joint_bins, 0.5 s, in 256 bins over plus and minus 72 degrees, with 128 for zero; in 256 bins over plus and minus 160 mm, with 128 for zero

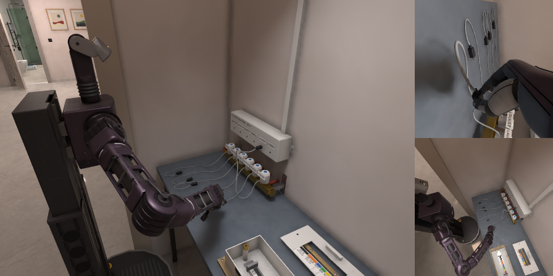R joints 34 72 -65 106 111 -23 -110, 447 -227 79, 64 7 -77, -11 99 0, 2, tips 13 29 104, 13 51 104, 6 37 53, -8 34 48, -18 34 43. Torso joints 700. Base. Camera 85 -904 746, 37 82 -44, 91 -42 -2

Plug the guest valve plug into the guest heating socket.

159 123 122 146 85 113 193 0 128 128 128 128 128 128 128 128 128 127 129 127 128 129 127 127 128 128 128
